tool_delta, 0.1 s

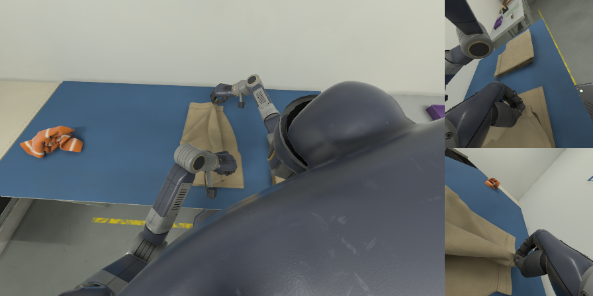R -34 618 592, -35 92 16, -91 -37 19, 0, tips 17 48 120, 16 61 126, 4 57 125, -12 52 122, -28 53 110. L 9 589 185, -8 100 0, -94 -8 -34, 0, tips 15 -52 119, 22 -56 125, 5 -56 124, -12 -52 122, -28 -54 109. Base. Head -37 63. Camera 901, 0 89 45, 100 0 0

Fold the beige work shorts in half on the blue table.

R497489509489499495500t503523487i504475490m500490495r500500500l500500500 L508480520498499504500t504479487i498518492m500508496r500500500l500500500 B500500500
